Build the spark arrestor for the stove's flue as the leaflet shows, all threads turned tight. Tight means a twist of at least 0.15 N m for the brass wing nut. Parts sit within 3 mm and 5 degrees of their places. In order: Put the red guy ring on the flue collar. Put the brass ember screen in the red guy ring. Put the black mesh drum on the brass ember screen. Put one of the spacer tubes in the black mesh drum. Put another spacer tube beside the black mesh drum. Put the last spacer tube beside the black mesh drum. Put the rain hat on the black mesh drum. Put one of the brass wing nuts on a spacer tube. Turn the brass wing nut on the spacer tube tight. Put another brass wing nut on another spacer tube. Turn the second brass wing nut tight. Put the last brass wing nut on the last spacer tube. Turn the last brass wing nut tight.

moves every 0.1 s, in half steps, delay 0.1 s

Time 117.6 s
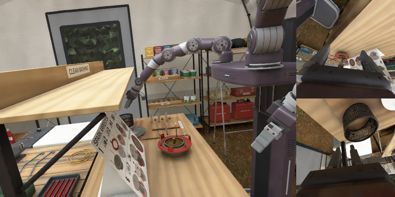C514 R449593571446583516472500404029e534504547 L579573368474588540417500445094e602460374

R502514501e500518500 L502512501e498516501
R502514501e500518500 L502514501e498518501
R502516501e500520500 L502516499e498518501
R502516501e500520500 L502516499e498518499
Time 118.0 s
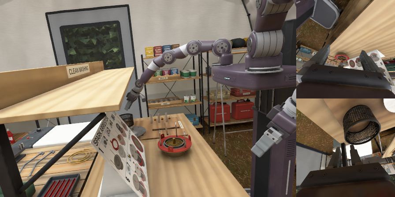C514 R449597572446582516472500404029e534508547 L579576368474588540417500445094e602464374

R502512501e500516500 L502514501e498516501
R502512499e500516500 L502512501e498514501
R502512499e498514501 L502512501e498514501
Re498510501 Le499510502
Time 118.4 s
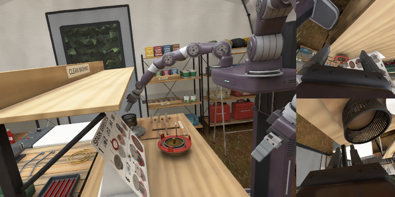C514 R449600571446583516472500404029e534511547 L580580368474588540417500445094e602467374

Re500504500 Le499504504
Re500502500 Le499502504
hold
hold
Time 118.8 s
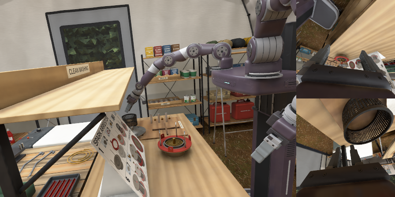C514 R449600571446583516472500404029e534511547 L580580368474588540417500445094e602468375

R513498494
R526500489
R527500486
R524500487500498500500
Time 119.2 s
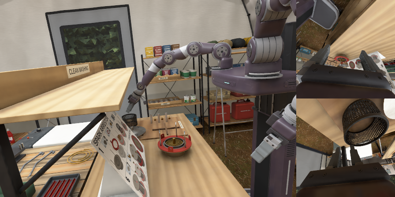C514 R453600569446582516472500404029e534507546 L580580368474588540417500445094e602468375

R515500494
hold
hold
R504512499
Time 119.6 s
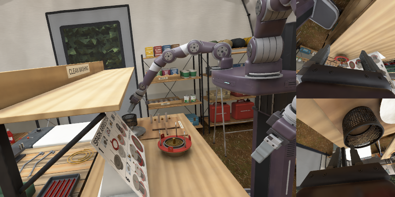C514 R454601568445582515473500404029e535505546 L579580368474588540417500445094e602468375

R508526498498500501500
R508532498
R504532501
R502530501
